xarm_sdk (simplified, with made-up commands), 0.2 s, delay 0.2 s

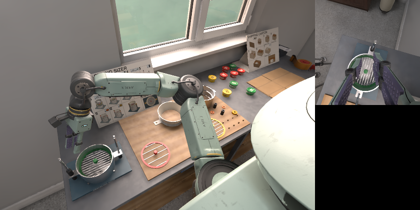R 609 319 224, -12 42 -90, 96 28 1, 25. Base. Camera 180 211 736, 64 -35 -69, -48 -88 0
arm.set_servo_cartesian([608.8, 318.8, 223.9, 179.5, -25.5, 106.8])
arm.set_gripper_position(178)
base.move(0.0, 0.0, 0.0)

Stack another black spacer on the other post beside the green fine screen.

arm.set_servo_cartesian([588.4, 214.0, 234.6, 180.1, -25.3, 105.5])
